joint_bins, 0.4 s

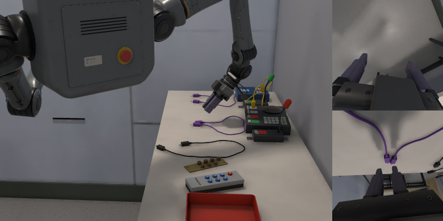R joints 16 116 -99 103 14 47 31, 126 -557 850, 31 56 -77, -90 44 -4, 23. L joints 36 -16 -33 75 17 -114 20, 531 -55 900, 0 0 -100, 0 -100 0, 94. Torso joints 395. Base. Camera -1034 486 1416, 76 -55 -35, -59 -81 -1

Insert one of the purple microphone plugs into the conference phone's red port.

140 110 111 111 141 137 144 62 128 128 128 128 128 128 128 255 128 128 128 128
